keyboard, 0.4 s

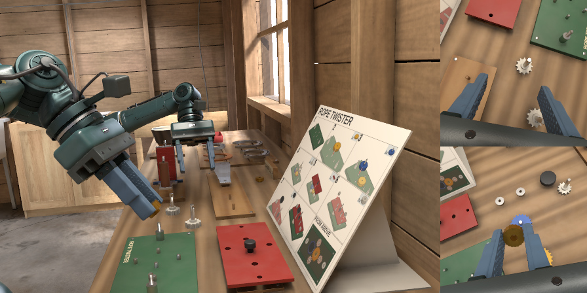R -105 172 500, 61 79 -8, -12 0 -99, 25. L -74 251 998, 10 82 -57, -98 0 -17, 65. Base. Camera 381, -1 20 98, 100 6 0

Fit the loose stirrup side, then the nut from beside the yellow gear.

R> x25 B 4 65 -0.8
